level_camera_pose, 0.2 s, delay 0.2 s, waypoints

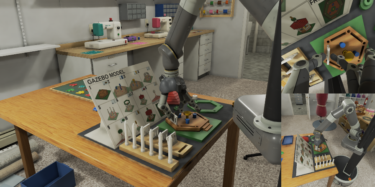R 130 441 988, 5 100 3, 93 -6 37, 12, tips 0 -19 176, 30 115 165, 0 17 178, -30 111 168. Base. Camera 527, -1 33 94, 100 4 0
R533610497505600503593494537012t500500500i500500500m500500500r500500500 B500500500

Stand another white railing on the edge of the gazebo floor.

R533603495505600502593494536018t500497500i500510492m500503500r500514489
